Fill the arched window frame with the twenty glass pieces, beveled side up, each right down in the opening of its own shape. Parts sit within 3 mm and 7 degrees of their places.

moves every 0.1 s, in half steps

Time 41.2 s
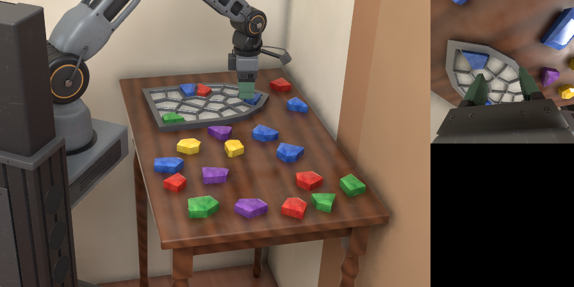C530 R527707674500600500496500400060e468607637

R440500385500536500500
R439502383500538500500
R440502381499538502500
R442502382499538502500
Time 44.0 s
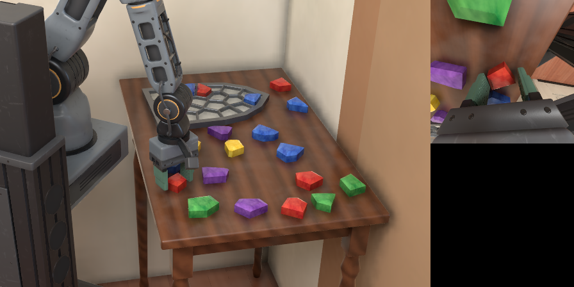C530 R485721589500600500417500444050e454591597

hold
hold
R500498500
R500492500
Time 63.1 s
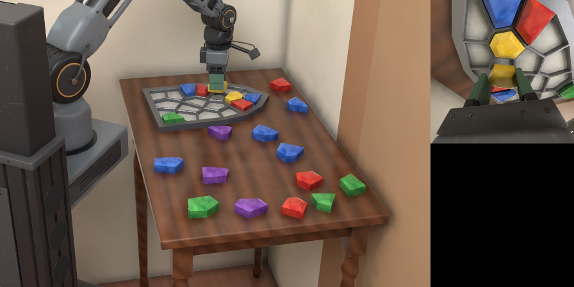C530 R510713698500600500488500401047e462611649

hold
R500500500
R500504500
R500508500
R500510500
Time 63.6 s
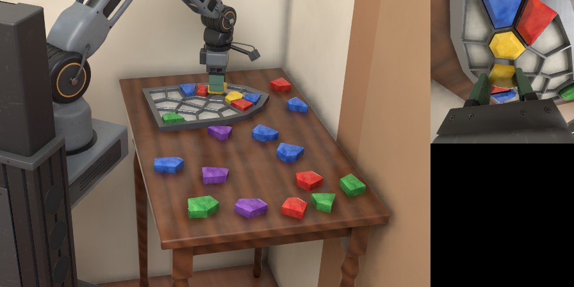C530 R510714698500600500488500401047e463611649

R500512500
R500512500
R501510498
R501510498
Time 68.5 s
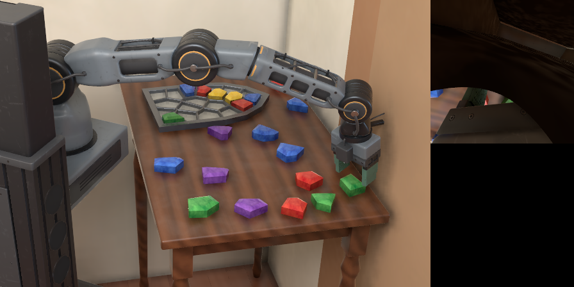C530 R586715590514598512565500424063e497647595

hold
hold
R499508502
R497518501
R497526501
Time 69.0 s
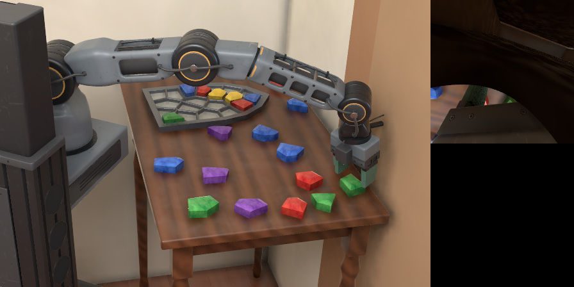C530 R586717590514598512565500424063e497647595

R499526502
R499520502
R500512500500500500483
hold
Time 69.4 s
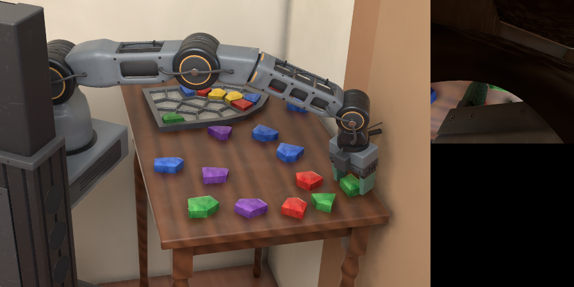C530 R585721590514598512565500424063e497649595

R500502500
hold
hold
hold
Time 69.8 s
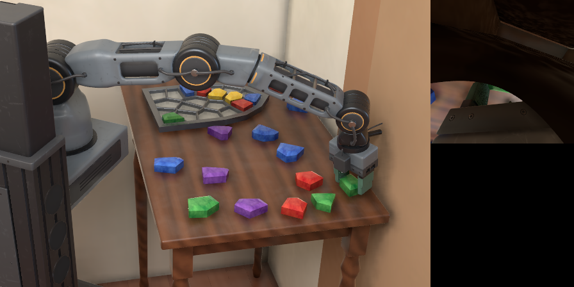C530 R586721590514598512565500424054e497649595

R500498500
R500494500500500500492
R500484500
R500462500
R497444501
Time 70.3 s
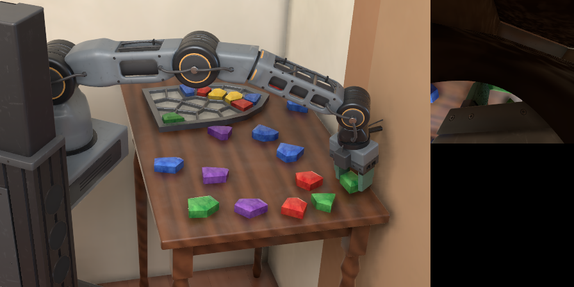C530 R586718590514598512565500424054e497647595

R487440510500492500500
R475446522500482500500
R454464546500466500500
R430484568500450500500
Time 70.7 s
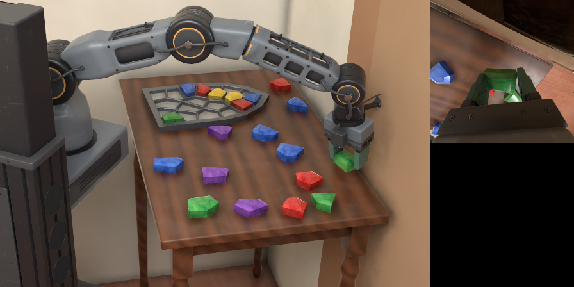C530 R582707594514598514572500430054e493632598

R410496583499438502500
R400498592499430502500
R398500596499426502500
R396500595499426502500
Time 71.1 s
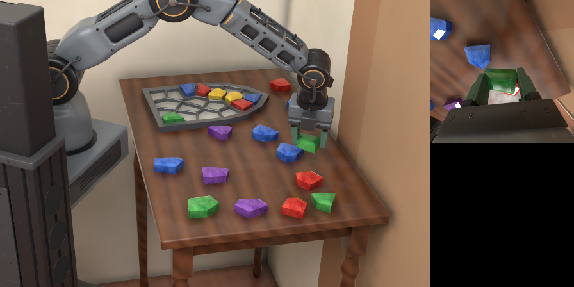C530 R562706612506598518596499472054e483614606

R396500595499426502500
R396500595502426501500
R398500596501426503500
R398500596499426502500
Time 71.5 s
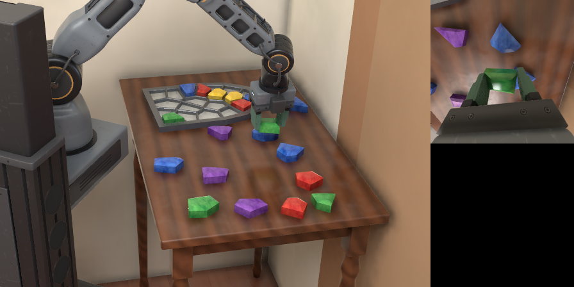C530 R539706633496598518596499526054e473604615

R398500596499426502500
R397500593500426500500
R399500594500426500500
R399498594501428503500
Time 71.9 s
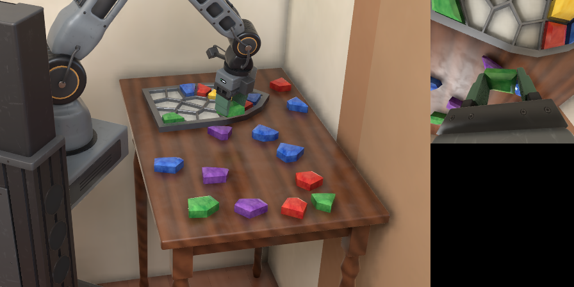C530 R514706655486598511562500578054e464599625

R399498594501428503500
R399500594499426502500
R401500595500426500500
R401500595500426500500
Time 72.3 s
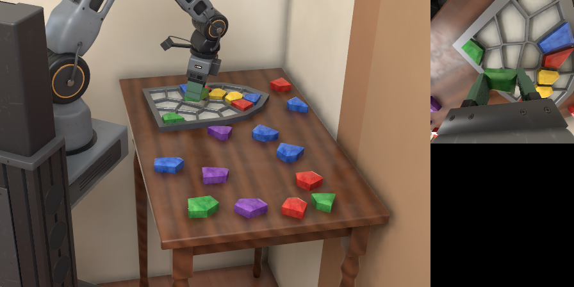C530 R492706675482598502512500599054e455597635

R403504594502428501500
R408512589501432503500
R425522573499444502500
R446528555500460500500
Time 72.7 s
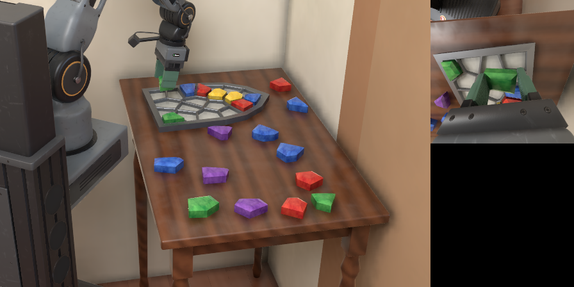C530 R474708691482598494467500595054e448600646

R469522532502476501500
R487514516
R498506506500498500500
hold
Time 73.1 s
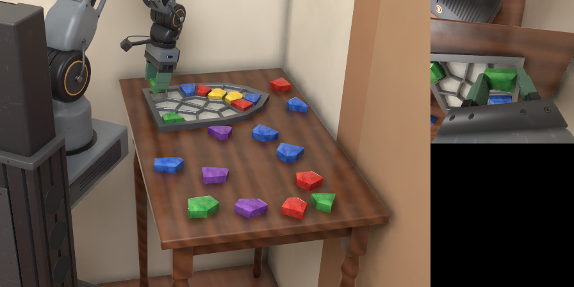C530 R468712697483598491454500589054e447602650

hold
hold
R500502500
R499506502
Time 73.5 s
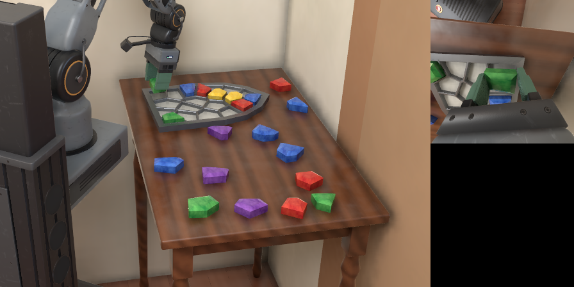C530 R468713697483598491453500588054e447602650

R499508502
R501508503
R500508500
R500508500
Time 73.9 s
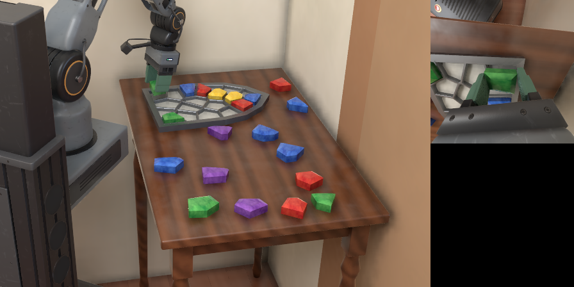C530 R468715698483598491453500588054e447603651

R500508500
R500508500
R500508500
R500508500
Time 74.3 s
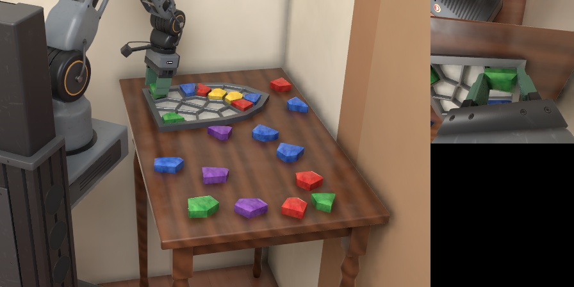C530 R468717697483598491453500588054e448604652

R500508500
R500508500
R500506500
R500504500
